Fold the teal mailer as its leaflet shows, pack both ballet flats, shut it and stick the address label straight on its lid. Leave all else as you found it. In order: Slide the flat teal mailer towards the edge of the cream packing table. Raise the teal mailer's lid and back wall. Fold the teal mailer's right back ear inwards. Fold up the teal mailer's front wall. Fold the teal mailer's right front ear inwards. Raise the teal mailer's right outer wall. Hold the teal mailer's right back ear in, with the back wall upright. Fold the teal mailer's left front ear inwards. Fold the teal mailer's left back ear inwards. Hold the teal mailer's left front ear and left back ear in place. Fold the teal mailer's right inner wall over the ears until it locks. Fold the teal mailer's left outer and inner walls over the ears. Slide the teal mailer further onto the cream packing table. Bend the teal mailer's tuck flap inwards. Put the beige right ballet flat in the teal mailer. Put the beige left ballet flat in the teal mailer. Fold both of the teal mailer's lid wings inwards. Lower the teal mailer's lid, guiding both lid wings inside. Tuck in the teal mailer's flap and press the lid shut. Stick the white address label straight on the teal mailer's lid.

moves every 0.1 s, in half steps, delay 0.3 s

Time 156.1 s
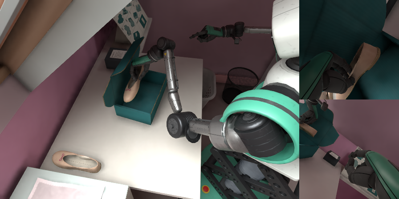C552 R568672487433574502426433502000t533578594i529610621m506540564r490538559l478537555e688632447 L488672418484594470592503460000t516458623i521442625m504445625r487448622l473446609e531663345

L502584496507500514500
L503570497503500508500
L503554499500502504500
L503542499t501486494m501509495e502506490
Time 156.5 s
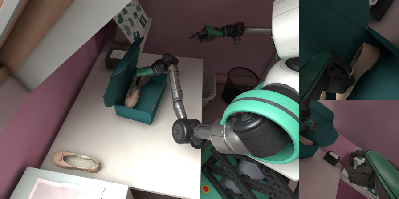C552 R568672487433574502426433502000t533578594i529610621m506540564r490538559l478537555e688632447 L487692420471592474591518463000t516458623i521442625m504445625r487448622l473446609e536669342

L502522496e498502495
L501506498
L500500500
hold
